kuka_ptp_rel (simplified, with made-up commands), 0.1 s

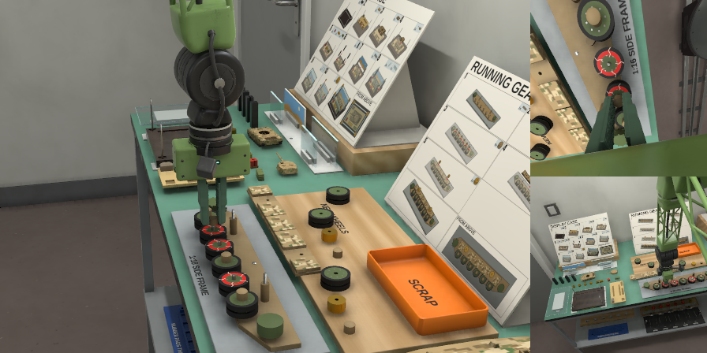R joints -2 60 115 -2 5 -85, 767 28 52, 0 0 -100, -100 3 0, 14. Torso joints 858. Base. Camera 559 -1020 580, 25 89 -39, 96 -27 0

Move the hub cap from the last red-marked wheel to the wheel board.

PTP_REL {A1 -0.30, A2 -0.47, A3 -0.72, A4 0.20, A5 1.15, A6 0.10}
GRIP(0.1)
